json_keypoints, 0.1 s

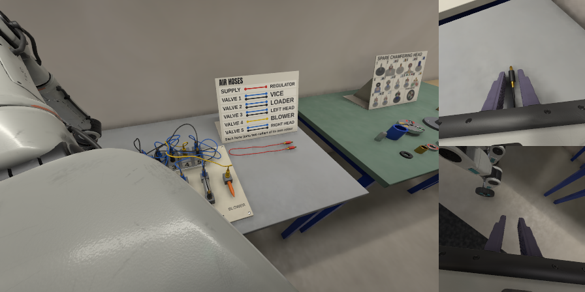R 270 -462 195, 0 34 -94, 100 0 0, 27. L -34 778 17, -49 51 -70, 72 70 0, 27. Base. Head 45 45. Camera 128 57 511, 50 50 -71, 71 -71 0
{"right": {"points": [269.9, -502.7, 307.8, 246.8, -461.9, 194.9, 293.5, -461.9, 195.0]}, "left": {"points": [24.9, 717.2, 101.4, -17.7, 794.7, 17.0, -51.2, 762.1, 17.0]}, "base": [0.0, 0.0, 0.000], "head": [0.785, 0.787]}

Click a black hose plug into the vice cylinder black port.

{"right": {"points": [269.8, -502.2, 308.3, 246.7, -461.5, 195.3, 293.4, -461.4, 195.5]}, "left": {"points": [24.6, 717.4, 99.7, -27.4, 785.4, 15.0, -41.8, 771.5, 14.9]}}
